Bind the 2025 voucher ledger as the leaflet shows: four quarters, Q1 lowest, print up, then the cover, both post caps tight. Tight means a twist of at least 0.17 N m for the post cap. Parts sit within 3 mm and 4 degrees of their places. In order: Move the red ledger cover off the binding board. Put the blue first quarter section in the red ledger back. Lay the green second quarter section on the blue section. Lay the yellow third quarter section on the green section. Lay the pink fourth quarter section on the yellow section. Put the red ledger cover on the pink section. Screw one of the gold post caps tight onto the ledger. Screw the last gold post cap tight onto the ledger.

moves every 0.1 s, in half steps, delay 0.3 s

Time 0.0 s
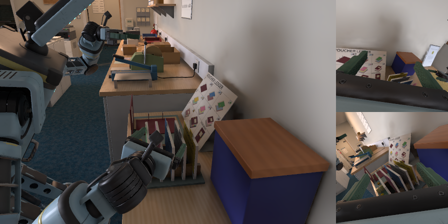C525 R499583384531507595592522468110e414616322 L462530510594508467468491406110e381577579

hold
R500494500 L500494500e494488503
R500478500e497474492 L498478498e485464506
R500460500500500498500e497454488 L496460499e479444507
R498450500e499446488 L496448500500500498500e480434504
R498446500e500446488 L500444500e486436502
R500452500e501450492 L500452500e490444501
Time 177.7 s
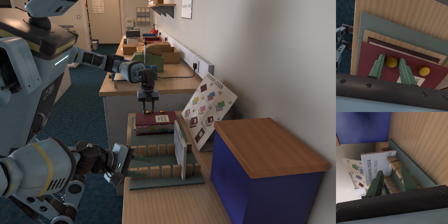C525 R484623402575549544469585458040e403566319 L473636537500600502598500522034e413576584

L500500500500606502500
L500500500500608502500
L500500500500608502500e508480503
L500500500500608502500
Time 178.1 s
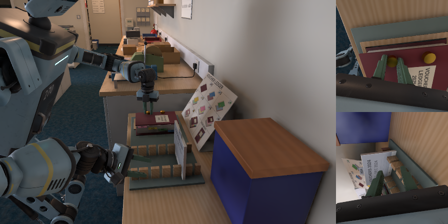C525 R484623402575549544469585458040e403566319 L473636537500600502592501461024e413574585

L500500500502608502500
L500500500502606502500
L500500500502608502500
L500500500502608502500
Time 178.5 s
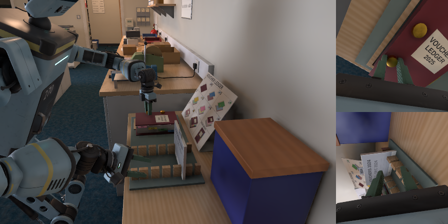C525 R484623402575549544469585458040e403566319 L473636537501600501535501407024e414571586

L500500500502606502500
L500500500502608502500e508484499
L500500498502608502500
L500500498502608502500
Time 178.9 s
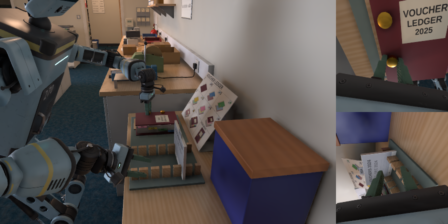C525 R484623402575549544469585458040e403566319 L473636537500600501457501410024e415569586

L500500498502608502500
L500500498500608502500
L500500498500600500500
L500500498500568500500
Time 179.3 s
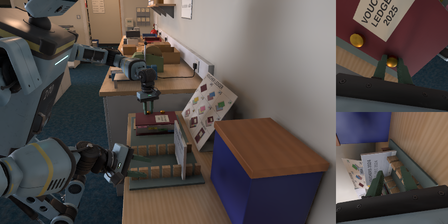C525 R484623402575549544469585458040e403566319 L473636537500600501405500468024e416566586

L500500498500536500500e506490499
L500500500500480500500
hold
L500500500500488500500
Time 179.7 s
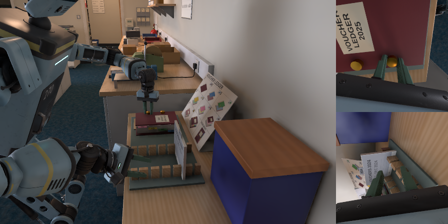C525 R484623402575549544469585458040e403566319 L473636537500600501404500527024e416564586

hold
hold
L500500500500534500500
L500500500500564500500
L500500500500568500500
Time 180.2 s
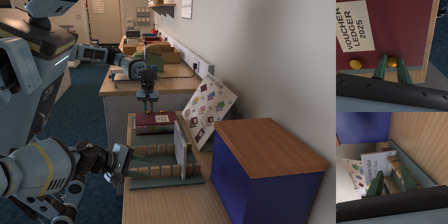C525 R484623402575549544469585458040e403566319 L473636537500600502401500517024e416564586

L500500500500556500500
L500500500500532500500
hold
hold
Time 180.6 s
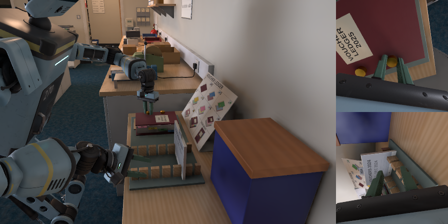C525 R484623402575549544469585458040e403566319 L473636537500600501416500554024e416564586

L500500500500520500500
L500500500500536500500
L500500500500536500500
L500500500500528500500
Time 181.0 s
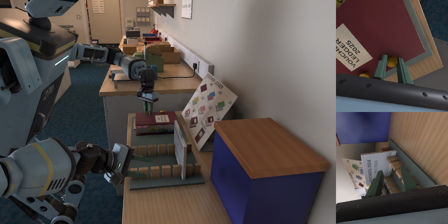C525 R484623402575549544469585458040e403566319 L473636537500600501422499563024e416563586

L500500500500516500500
hold
hold
hold
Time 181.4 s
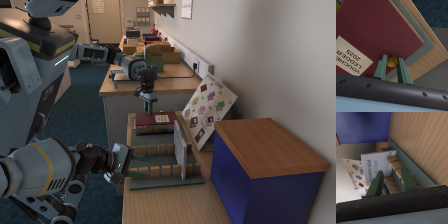C525 R484623402575549544469585458040e403566319 L473636537500600501439499579024e417563586

L500500500502516500500
L500500500502534500500
L500500500500536502500
L500500500500530502500
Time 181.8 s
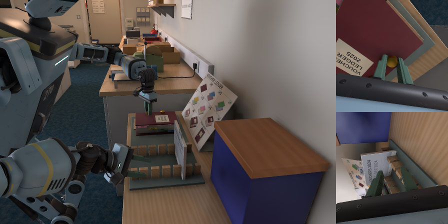C525 R484623402575549544469585458040e403566319 L473636537500600501444499583024e417563586

L500500500502518500500
hold
hold
L500500500500518500500
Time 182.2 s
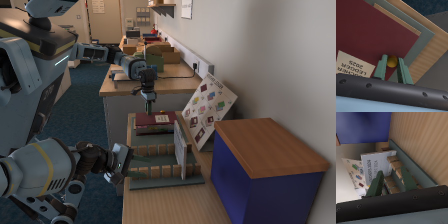C525 R484623402575549544469585458040e403566319 L473636537500600501462499593024e417563586

L500500500500534500500
L500500500502536502500
L500500500502530502500
L500500500500518500500
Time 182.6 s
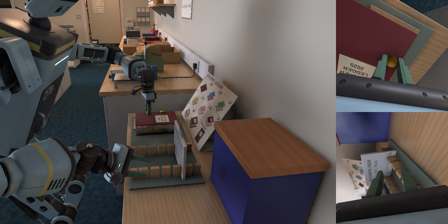C525 R484623402575549544469585458040e403566319 L473636537500600501474499596024e417562586

hold
hold
L500500500500518500500
L500500500500534500500
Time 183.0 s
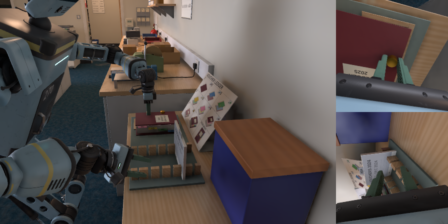C525 R484623402575549544469585458040e403566319 L473636537500600501487499599024e417562586

L500500500502536500500
L500500500502530500500
L500500500500518500500
hold
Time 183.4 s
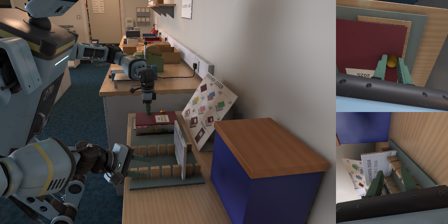C525 R484623402575549544469585458040e403566319 L473636537500600501505499600023e417562586

hold
L500500500502518500500
L500500500502534500500
L500500498500536502500
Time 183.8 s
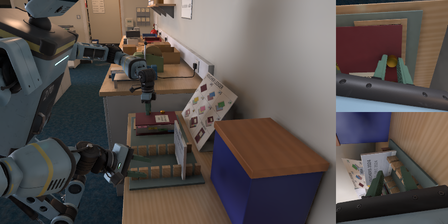C525 R484623402575549544469585458040e403566319 L473636537500600501513499599023e417562586

L500500500500530502500
L500500500500518500500
hold
hold
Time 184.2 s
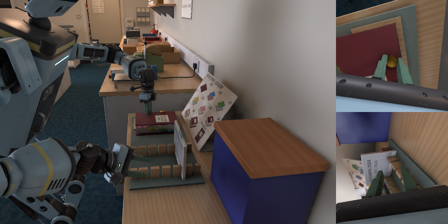C525 R484623402575549544469585458040e403566319 L473636537500600501536499593023e417561586

L500500500500502500527
hold
hold
hold
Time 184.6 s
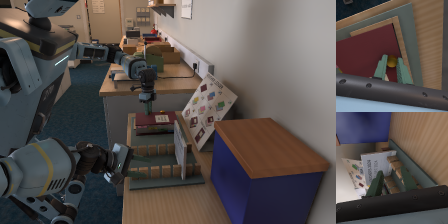C525 R484623402575549544469585458040e403566319 L473636537500600501538499592025e417561586

L500498500
L500484500
L500464500
L500442498502500498500e497468508
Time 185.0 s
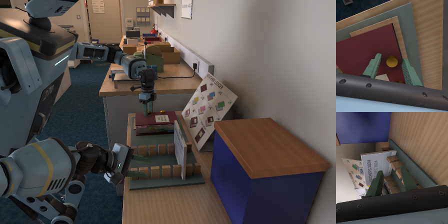C525 R484623402575549544469585458040e403566319 L473636537500600501539499592050e417561586

L496426499501500494500e492460513
L492420501502500486500
L488424500503500477500
L488438500506500471500
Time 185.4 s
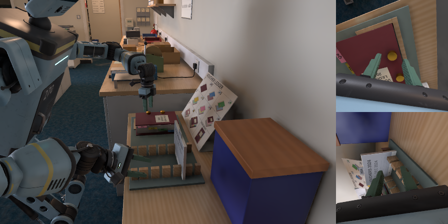C525 R485623402575549544469585458040e403565319 L473624537503600502539497592050e416555588

L486456498506500467500
L484472498506500465500
L484480498505500463500
L486490498504500467500
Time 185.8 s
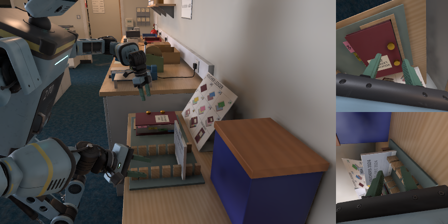C525 R484623402575549544469585458040e403566319 L470611536523597505537486592050e409550594

L488494498503500473500
L494496499502500486500
hold
hold
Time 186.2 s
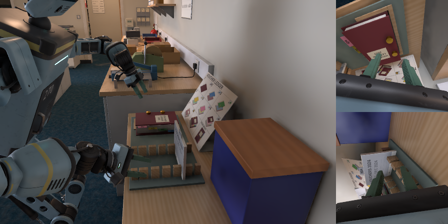C525 R484623402575549544469585458040e403566319 L467608536546589508532475591050e402552598

hold
hold
hold
hold
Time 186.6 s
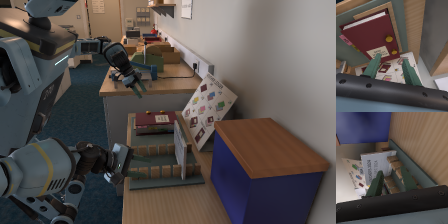C525 R484623402575549544469585458040e403566319 L467607536548588508532474591050e401552598

hold
hold
hold
hold
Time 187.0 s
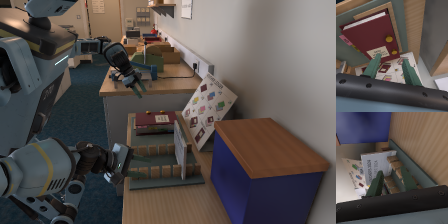C525 R484623402575549544469585458040e403566319 L467607536548588508532474591050e401552598

hold
hold
hold
hold
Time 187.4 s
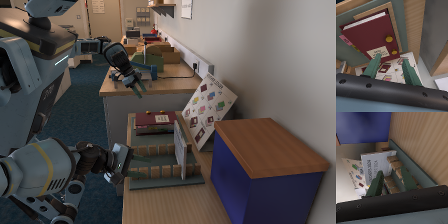C525 R484623402575549544469585458040e403566319 L467607536548588508532474591050e401552598

done
